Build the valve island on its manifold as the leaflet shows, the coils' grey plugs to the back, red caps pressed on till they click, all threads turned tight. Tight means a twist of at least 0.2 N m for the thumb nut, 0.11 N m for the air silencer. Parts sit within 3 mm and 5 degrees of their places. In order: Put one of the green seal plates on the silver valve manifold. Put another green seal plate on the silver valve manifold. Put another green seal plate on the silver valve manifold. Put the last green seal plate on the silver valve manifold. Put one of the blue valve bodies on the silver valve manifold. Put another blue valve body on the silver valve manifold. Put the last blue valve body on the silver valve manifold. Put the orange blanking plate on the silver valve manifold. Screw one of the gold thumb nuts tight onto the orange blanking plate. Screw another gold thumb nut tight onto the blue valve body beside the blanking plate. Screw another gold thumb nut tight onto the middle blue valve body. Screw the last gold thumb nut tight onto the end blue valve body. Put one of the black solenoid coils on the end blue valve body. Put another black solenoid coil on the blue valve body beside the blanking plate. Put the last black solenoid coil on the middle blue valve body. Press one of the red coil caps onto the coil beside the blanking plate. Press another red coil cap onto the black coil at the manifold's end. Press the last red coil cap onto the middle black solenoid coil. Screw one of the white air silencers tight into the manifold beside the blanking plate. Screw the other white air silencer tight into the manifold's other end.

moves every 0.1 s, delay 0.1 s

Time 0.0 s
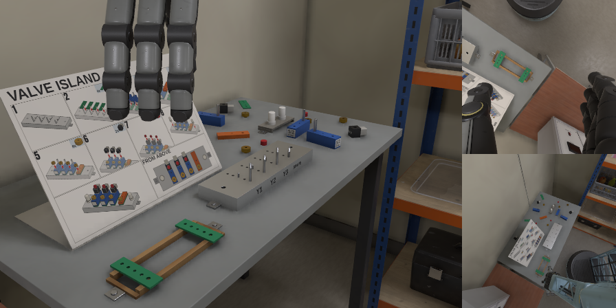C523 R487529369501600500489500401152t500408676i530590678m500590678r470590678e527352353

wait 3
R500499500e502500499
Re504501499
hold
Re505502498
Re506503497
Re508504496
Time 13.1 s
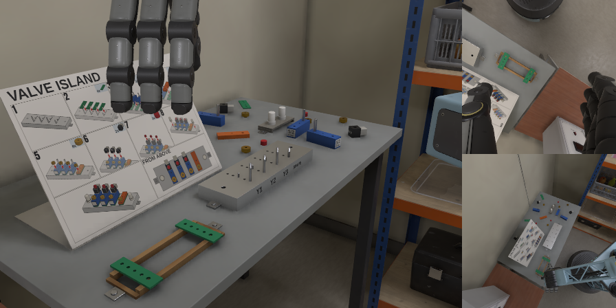C523 R487529374500600501487501401152t500408676i530590678m500590678r470590678e585397375

R500500487499498500500 B500500489
R500499488499498500500 B500500490
R500499489500497500500 B500500492
R500500489 B500500493
R500500490500498500500 B500500494
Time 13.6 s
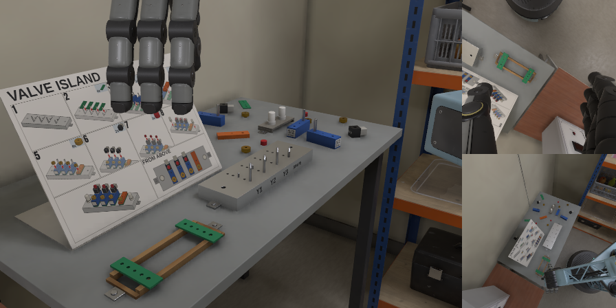C523 R487529373501600500487500401152t500408676i530590678m500590678r470590678e585397376

R500500492 B500500494
R500500494500499500500 B500500495
R500500494500499500500 B500500496
R501500494
R501500495500499500500
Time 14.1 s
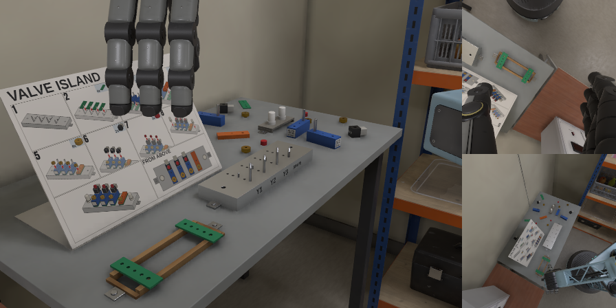C523 R487529372501600500488500401152t500408676i530590678m500590678r470590678e585397376

R500500493500498500500 B500500499
R500499493
R501499494 B501500500
R501500496 B502500501
R501500498 B503500501
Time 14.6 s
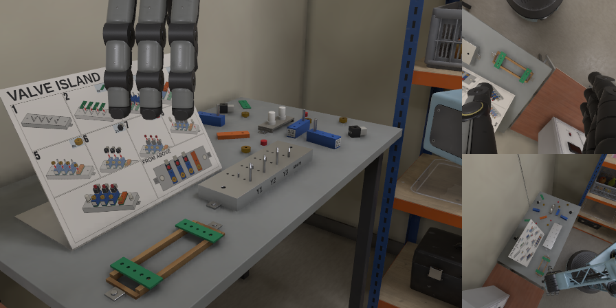C523 R488529369501600500489501401152t500408676i530590678m500590678r470590678e585397375

R501500499
hold
hold
hold
hold
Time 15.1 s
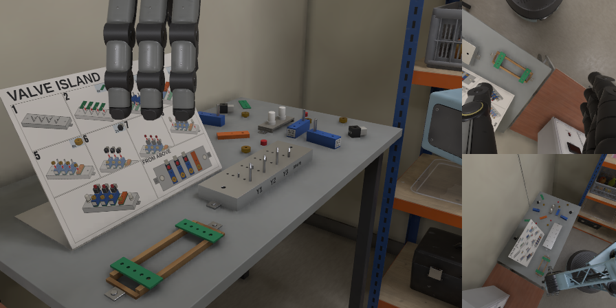C523 R488529369501600500489501401152t500408676i530590678m500590678r470590678e585397376

hold
hold
Re499500508
hold
Re499500511
hold
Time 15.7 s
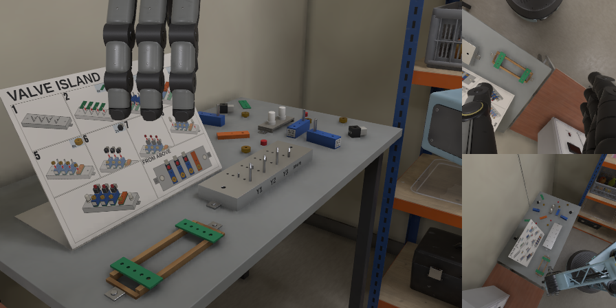C523 R487529369501600500489501401152t500408676i530590678m500590678r470590678e584397379

hold
hold
hold
B506500500
B519500500
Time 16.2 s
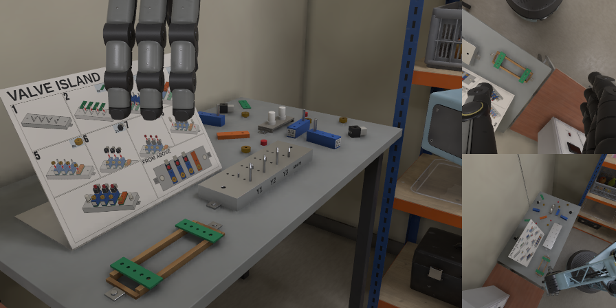C523 R487529369501600501489501401152t500408676i530590678m500590678r470590678e584397380

B536500500
B549500500
B558500501
B560500501
B557500500
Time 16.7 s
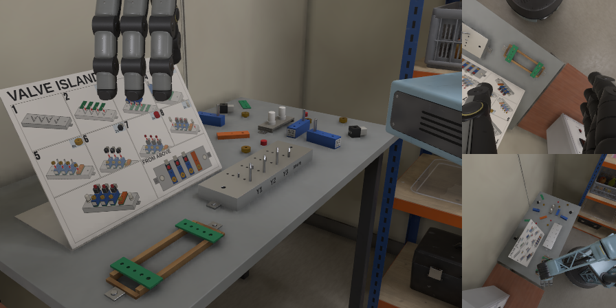C523 R478529391501600500489501401152t500408676i530590678m500590678r470590678e575397402

B549500500
B536500500
B520500500
hold
hold
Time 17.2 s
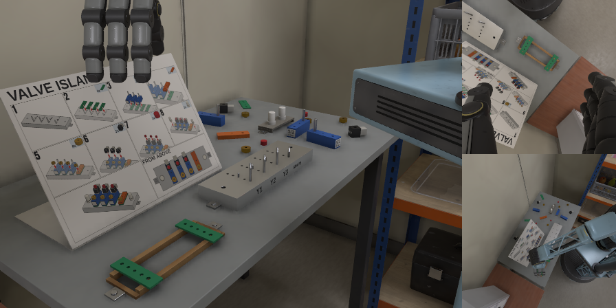C523 R472529405501600500489500401152t500408676i530590678m500590678r470590678e568397416

hold
hold
Ri500501500r500501500
Ri500508497r500508497
Ri500517491r500517491
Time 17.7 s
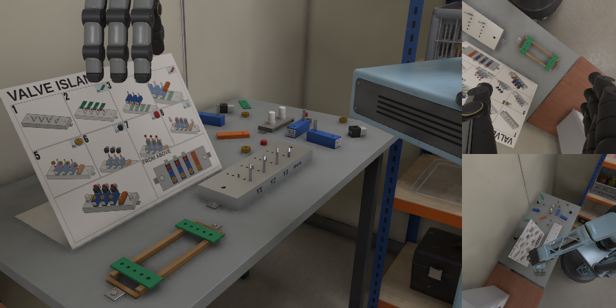C523 R472529405501600500489500401152t500408676i530593678m500590678r470593678e569397416

Ri500528483r500528483
Ri500523485r500523485
Ri500517488r500517488
Ri500508493r500508493
Ri500505496r500505496
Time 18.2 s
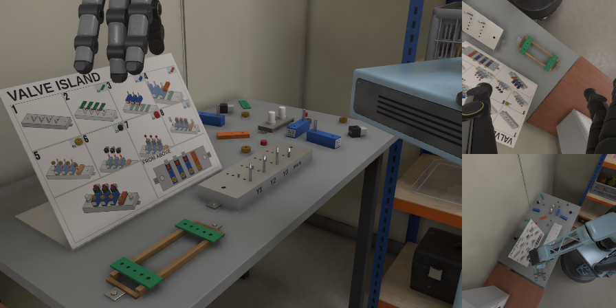C523 R472529405501600500489500401152t500407676i530622659m500590678r470622659e569397416

hold
Rt500503500m500498500
R500501499t500506500m500494500
R499502498500501500500t500509500m500491500
R499502498t500510500m500490500
R499502499500501500500t500510499m500490499
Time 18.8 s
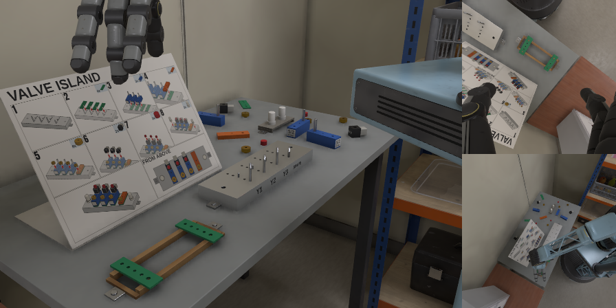C523 R471529404501600500488501401140t500417676i530625657m500580679r470625657e568397415

R499503499500502500500t500509499m500490499
R499506498t500507500m500490500
R498511498500503500500t500506500m500490500
R498516498500503500500t500506500m500489500
R498518497500504500500t500507500m500489500
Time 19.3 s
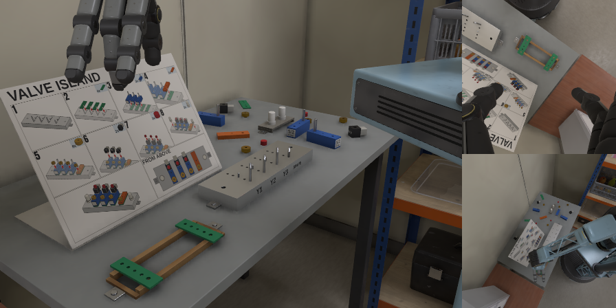C523 R471534404501600500484501401113t500428676i530625657m500564678r470625657e565399415

R498519497500504500500t500508500m500489500
R498519497500504501500t500508499m500489500
R498519497500504501500t500509499m500488499
R498519497500504501500t500509500m500488494
R498520497500504500500t500509500m500488489
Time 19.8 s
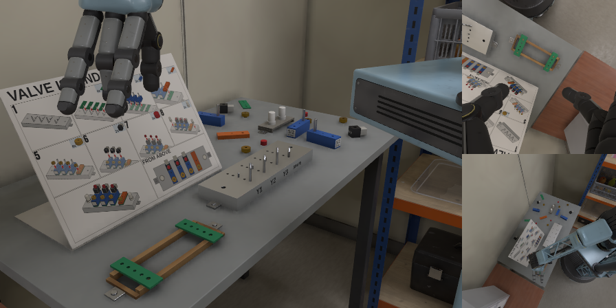C523 R469543402501600501477501403084t500439676i530625657m500546676r470625657e559402413

R498520497500504500500t500509500m500489485
R498520497500504500500t500509500m500491488
R498520497500504500500t500509497m500491493
R498520497499504501500t500510492m500491498
R497520497499504501500t500511487m500497499e489508493
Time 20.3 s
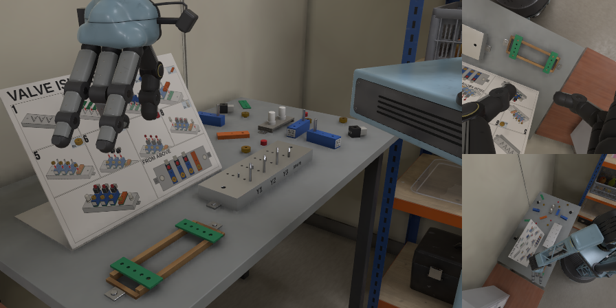C523 R468553400501600500470501404053t500453673i530625657m500530660r470625657e552406411

R498520497500504500500t500511485m500496500e488508492
R497519496500504500500t500510489e488509492
R498520496500504500500t500509494m500498500e488509495
R498520497500504501500t500507498e488509495
R498520497500504501500t500495504m500498499
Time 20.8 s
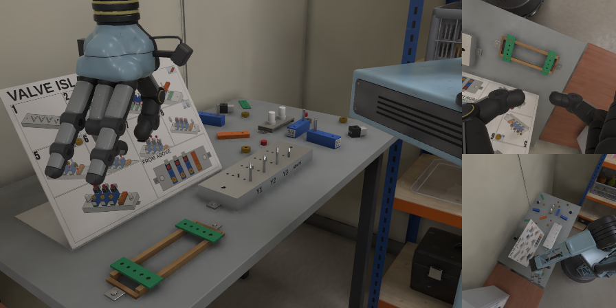C523 R467564399501600500464500407034t500468657i530625657m500526660r470625657e546411408

R498520497500504501500t500499503i500497502m500490496r500497502
R498520498500504500500t500503500i500499500m500501500r500499500
R498520497500504500500t500506498i500501499m500503501r500501499
R497519497500504500500m500505502
R498520497500504501500
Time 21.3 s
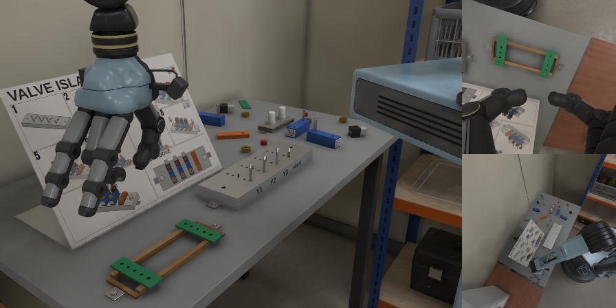C523 R466574397501600500457501410031t500471658i530625656m500525660r470625656e539416406

R498519497500504501500
R498520497500504500500
R497520497500504500500
R498521497500504501500
R498520497500504501500
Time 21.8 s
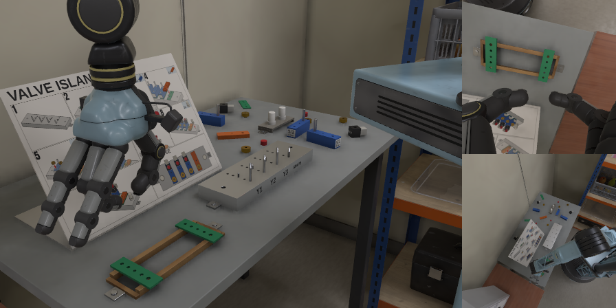C523 R464584396500600500451501413031t500471658i530625656m500526660r470625656e533422403

R499519497500504500500
R498518497499504500500e489512493
R498518497499504501500e490512493
R498518497500504501500e490512494
R498518497500504501500e490512495
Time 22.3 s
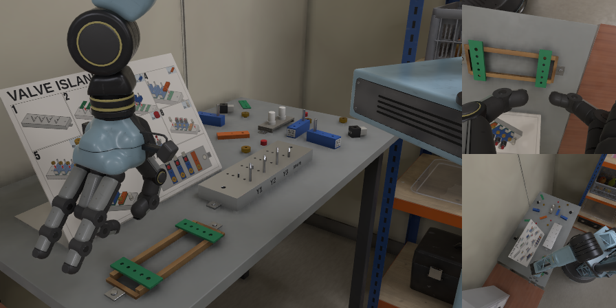C523 R463594394500600500444500417031t500471658i530625656m500526660r470625656e528428400

R498517498500503500500
R499514499500502500500
R500511499500502500500
R500508499
R500507499
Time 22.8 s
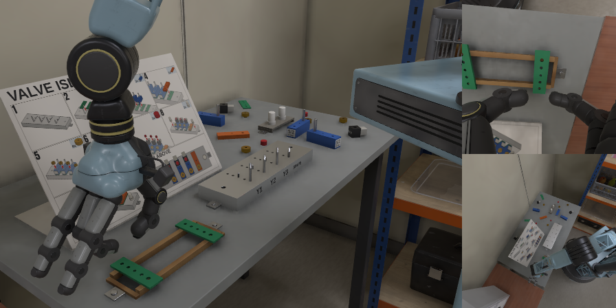C523 R463600393500600500441500419031t500471658i530625656m500526660r470625656e524433398

R500508500500501500500
R500508500
hold
hold
hold
